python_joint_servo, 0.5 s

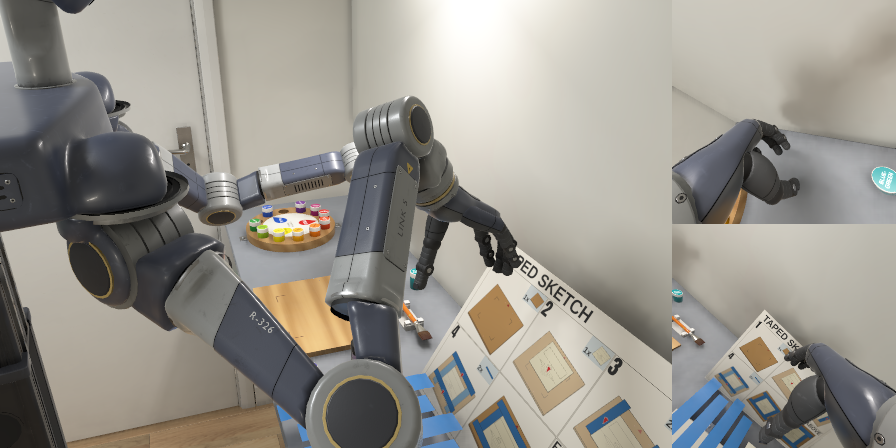R joints 58 75 -55 113 61 -101 38, 474 -256 304, 0 0 -100, 100 -1 0, 96, tips 15 -12 123, 21 106 124, 4 106 125, -13 107 122, -28 104 102. L joints 23 57 -51 60 8 -78 57, 680 272 104, 4 4 -100, -80 -60 -6, 43, tips 15 -18 124, 24 -75 125, 6 -76 125, -10 -40 66, -21 -39 59. Torso joints 613. Base. Camera 47 -776 673, 39 82 -41, 90 -44 -2
right.servo_j([1.014, 1.318, -0.952, 1.965, 1.061, -1.755, 0.662])
right.gripper.move(0.096)
right.move_thumb(0.015, -0.012, 0.123)
right.move_index(0.021, 0.106, 0.124)
right.move_middle(0.004, 0.106, 0.125)
right.move_ring(-0.013, 0.107, 0.122)
right.move_little(-0.028, 0.104, 0.102)
left.servo_j([0.409, 0.988, -0.896, 1.048, 0.135, -1.354, 1.000])
left.gripper.move(0.043)
left.move_thumb(0.015, -0.018, 0.124)
left.move_index(0.024, -0.075, 0.125)
left.move_middle(0.006, -0.076, 0.125)
left.move_ring(-0.010, -0.040, 0.066)
left.move_little(-0.021, -0.039, 0.059)
torso.move(0.613)
base.move(0.000, 0.000, 0.000)

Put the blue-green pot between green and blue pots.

left.servo_j([0.126, 1.042, -0.859, 0.844, 0.121, -1.368, 1.151])
left.move_thumb(0.015, -0.017, 0.124)
left.move_index(0.024, -0.076, 0.125)
